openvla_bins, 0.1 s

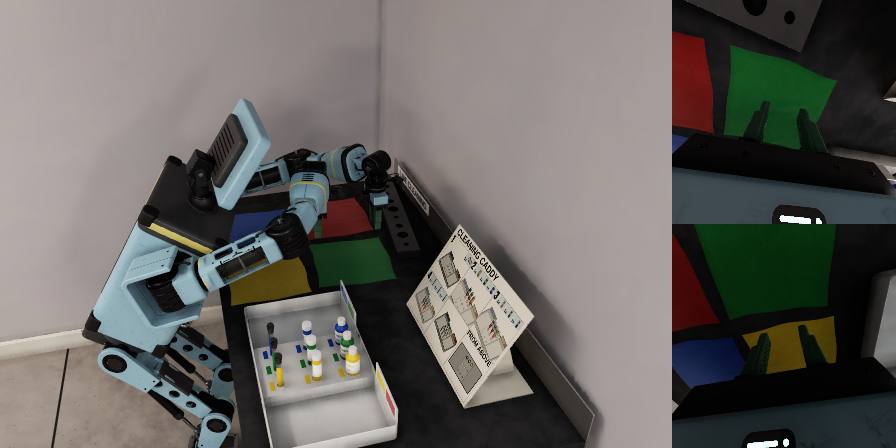R -63 20 1993, 1 84 54, 26 52 -82, 40. L 128 -8 2035, 2 85 52, 25 50 -83, 39. Base. Camera 1216, -2 -85 -53

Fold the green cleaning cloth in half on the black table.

128 129 129 128 128 128 93 128 130 129 128 128 128 89 128 128 128
